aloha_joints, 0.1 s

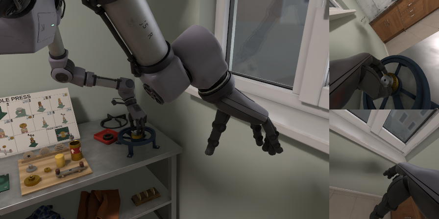R joints -46 118 119 14 -26 106, 487 -386 411, 0 0 -100, 100 0 0, 96, tips 15 -12 123, 26 105 124, 5 106 125, -16 106 122, -40 102 103. L joints -8 30 82 68 -64 -79, 339 383 88, -1 1 -100, -48 88 1, 36, tips 15 -21 124, 23 -72 125, 5 -72 125, -11 -40 64, -27 -38 59. Torso joints 722. Base. Camera 253 -793 674, 19 91 -37, 98 -21 -1
[-0.137, 0.520, 1.429, 1.180, -1.119, -1.375, 0.38, 0.015, -0.021, 0.124, 0.023, -0.072, 0.125, 0.005, -0.072, 0.125, -0.011, -0.040, 0.064, -0.027, -0.038, 0.059, -0.804, 2.064, 2.074, 0.243, -0.456, 1.848, 1.00, 0.015, -0.012, 0.123, 0.026, 0.105, 0.124, 0.005, 0.106, 0.125, -0.016, 0.106, 0.122, -0.040, 0.102, 0.103, 0.722, 0.000, 0.000, 0.000]

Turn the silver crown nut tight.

[-0.294, 0.480, 1.582, 0.954, -0.782, -0.821, 0.38, 0.015, -0.021, 0.124, 0.022, -0.072, 0.125, 0.005, -0.072, 0.125, -0.011, -0.040, 0.066, -0.027, -0.038, 0.059, -0.804, 2.066, 2.073, 0.242, -0.457, 1.851, 1.00, 0.015, -0.012, 0.123, 0.026, 0.105, 0.124, 0.005, 0.106, 0.125, -0.016, 0.106, 0.122, -0.040, 0.102, 0.103, 0.722, 0.000, 0.000, 0.000]
